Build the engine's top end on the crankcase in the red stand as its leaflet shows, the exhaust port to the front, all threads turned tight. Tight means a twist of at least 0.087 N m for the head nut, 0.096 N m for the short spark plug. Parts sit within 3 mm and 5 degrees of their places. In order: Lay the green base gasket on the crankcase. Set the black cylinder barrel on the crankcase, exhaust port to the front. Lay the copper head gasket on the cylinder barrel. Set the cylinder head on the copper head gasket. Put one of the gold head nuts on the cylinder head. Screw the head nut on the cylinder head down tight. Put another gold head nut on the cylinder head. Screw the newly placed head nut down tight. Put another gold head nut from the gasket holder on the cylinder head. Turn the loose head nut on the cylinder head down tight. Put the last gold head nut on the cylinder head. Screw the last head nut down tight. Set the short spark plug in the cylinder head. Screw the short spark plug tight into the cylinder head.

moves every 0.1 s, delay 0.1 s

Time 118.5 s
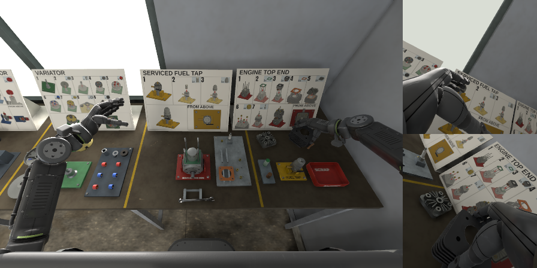C553 R614643359491599513442485580081t513493604i517589604m503586605r489586602l477580590e617574270 L436594343590522538535517408081t513510603i518411604m503411605r489410602l476412586e404615233 E500553

R463441488500505500500t498548498
R451454483500509501500
R440466480501512501500
R434474478501512501500e508481485
R430479477501512501500e505486490
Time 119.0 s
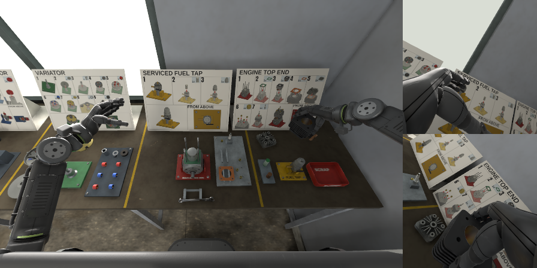C553 R599622354493599513449486585081t512493604i518589604m503586605r489587602l477580590e625560259 L436594343590522538535517408081t513510603i518411604m503411605r489410602l476412586e404615233 E500553

R428480477500511501500e502492497
R427481477500511501500e499498504
R428481477501512501500e496502511
R429481478501512501500
R429480478502513501500t501547498
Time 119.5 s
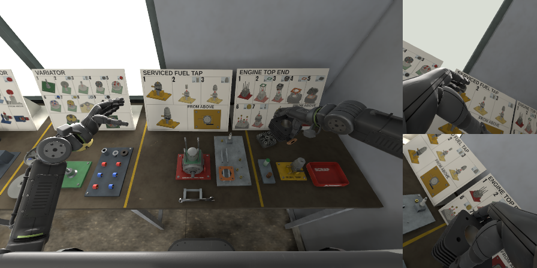C553 R575617347495599513461486591081t511493604i518589604m503586605r489587602l477580590e626559258 L436594343590522538535517408081t513510603i518411604m503411605r489410602l476412586e404615234 E500553

R430480478501512501500
R430480478501512500500
R430481478501512500500
R431482478501512500500
R436483479500511500500e461512554
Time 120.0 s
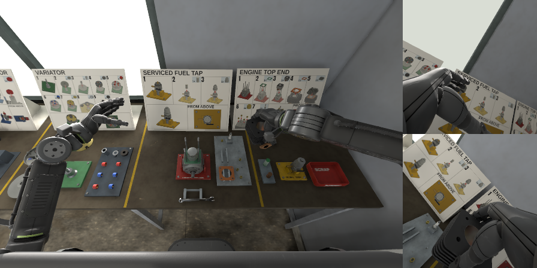C553 R549611339497599515477485596081t512493604i518589604m503586605r489587602l477580590e620563270 L436594343590522538535517408081t513510603i518411604m503411605r489410602l476412586e404615234 E500553

R440484480500510500500e457493557
R442485481500509500500e450455563
R443486480500509500500e437418565
R447487482500509499500e424402558
R454489484500509498500e419408544
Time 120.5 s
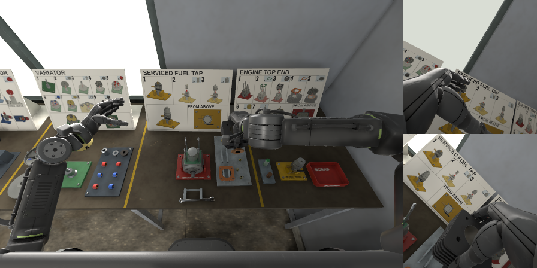C553 R524607331497599515490485598081t512493604i518589604m503586605r489587602l477580590e603557293 L436594343590522538535517408081t513510603i518411604m503411605r489410602l476412586e404615233 E500553

R465491487501508498500e429428527
R478492491501506499500e451456514
Re474476505
hold
hold
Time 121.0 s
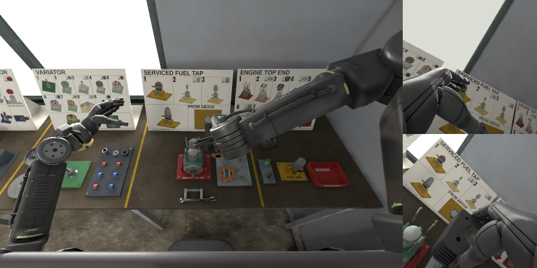C553 R511605327500599516499484599081t512493604i518589604m503586605r489587602l477580590e580533305 L436594343590522538535517408081t513510603i518411604m503411605r489410602l476412586e405614233 E500553

hold
hold
R487496500e482490503
R475496502e464481505
R463496504501499500500e448473505
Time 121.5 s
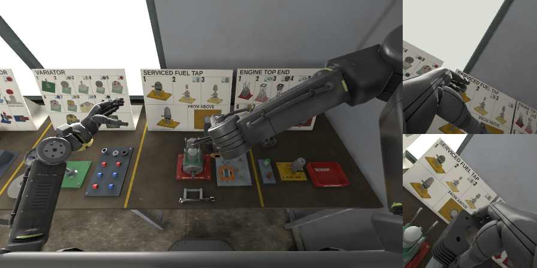C553 R510604327500599516499484599081t512494604i518589604m503586605r489587602l477580590e578531305 L436594343590522538535517408081t513510603i518411604m503411605r489410602l476412586e404614233 E500553

R457495505e442471502
R457495505501499501500e447480501
R461495504501499501500e457491501
R470497502e470500502
R480499501e479503502
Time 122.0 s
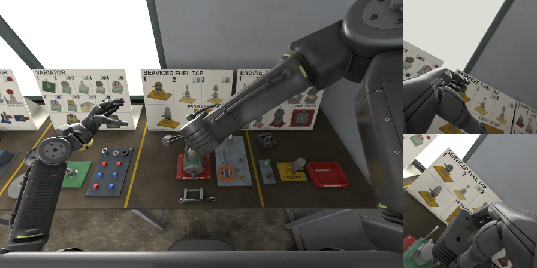C553 R495605329499599516498484599081t512494604i518589604m503586605r489587602l477580590e559523306 L436595343590522538535517408081t513510603i518411604m503411605r489410602l476412586e405614233 E500553

R489502500e487506502
R495504499e492506502
R499503499e495504501
Rt500546498r501490502e497502501
hold
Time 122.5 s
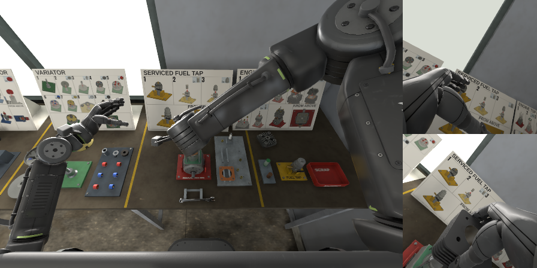C553 R490607330499599517498483599081t512493604i518589604m503586605r489587602l477580590e553525307 L436595343590522538535517408081t513510603i518411604m503411605r489410602l476412586e405614233 E500553

R501497498
R501497498
Rr501491501
hold
hold
R502497498
R503497498
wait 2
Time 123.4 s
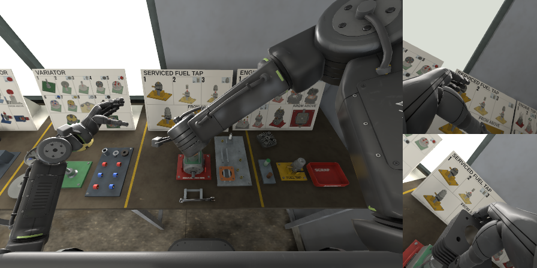C553 R490607330499599517498483599081t512494604i518589604m503586605r490587602l477580590e553525307 L436595343590522538535517408081t513510603i518411604m503411605r489410602l476412586e405614233 E500553

R502496498
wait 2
R501497498501500500500
hold
R501498498
R501499498
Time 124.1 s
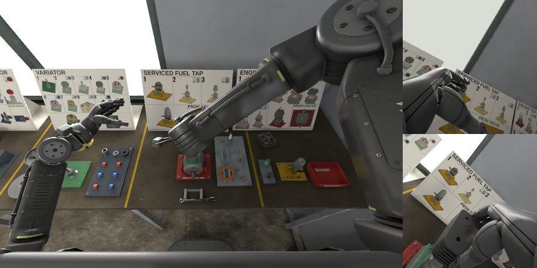C553 R490607330499599517498483598081t512494604i518589604m503586605r490587602l477580590e554526307 L436595343590522538535517408081t513510603i518411604m503411605r489410602l476412586e405614233 E500553

R501500498
R501501498
R501501498
R501501498
hold
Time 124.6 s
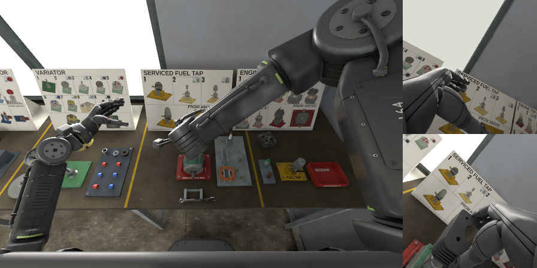C553 R490608330498598517498483598081t512494604i518589604m503586605r490587602l477580590e553527308 L436595343590522538535517408081t513510603i518411604m503411605r489410602l476412586e405614233 E500553

hold
hold
R502497498
Rt500545499i499470504m501481499
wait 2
R501500498
R501504498
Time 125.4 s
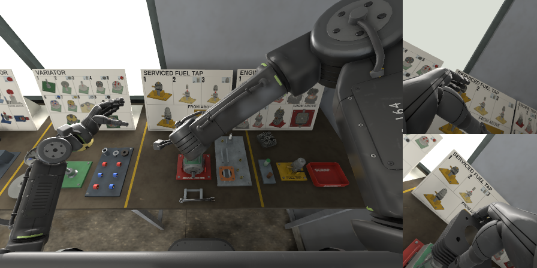C553 R490609330498598517498483598081t512493604i518589604m504586605r490587602l477580590e553527308 L436595343590522538535517408081t513510603i518411604m503411605r489410602l476412586e405614233 E500553

R501509498
R501513499e495512503
R501516499e494512503
R501517499e493513503
R501517498e494513503
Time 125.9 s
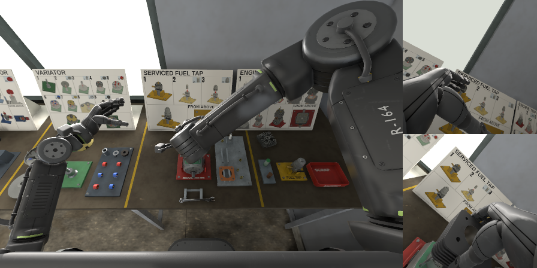C553 R490615330499598517498483598081t512493604i518589604m504586605r490586602l477580590e552531309 L436595343590522538535517408081t513510603i518411604m503411605r489410602l476412586e405614233 E500553

R502517498e495515503
R502517498e493514502
R502518498e493515502
R501517498e493515502
R501517498e494515502
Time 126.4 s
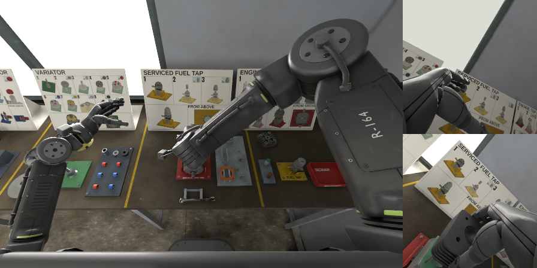C553 R490622330499598517498483598081t512493604i518588604m504586605r490586602l477580590e550536310 L436594343590522538535517408081t513510603i518411604m503411605r489410602l476412586e405614233 E500553

R501518498e494515502
R501517499e495515502
R502514499e495513501
R502511498e497510501
R502508498t501545499m500482499l501497501e496508500
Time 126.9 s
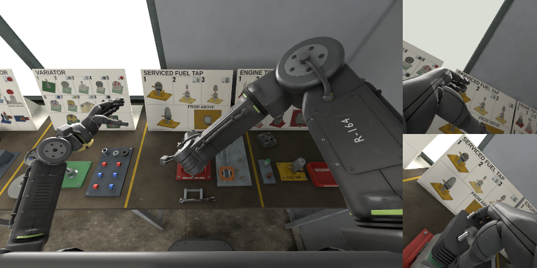C553 R490630330499598517498483598081t512493604i518588605m504586606r490586602l476580590e548543311 L436595343590522538535517408081t513510603i518411604m503411605r489410602l476412586e405615233 E500553

R501506498e496507500
Re498504500
R501500498t500545499l500503499
R501500499500500500500
hold
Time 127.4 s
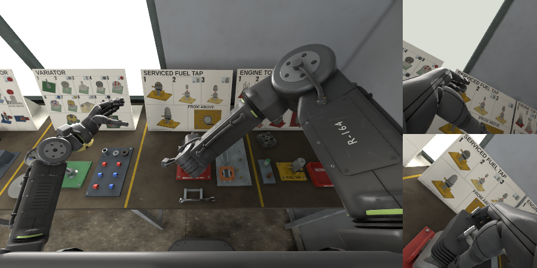C553 R490633330498598518498482598081t513493604i517589604m503586605r490586602l476580590e547544311 L436595343590522538535517408081t513510603i518411604m503411605r489410602l476412586e405615234 E500553

Rt499545499l501498501
hold
R501497499
hold
Rl500501500
hold
R501497498
hold
hold
hold
Rt498545499
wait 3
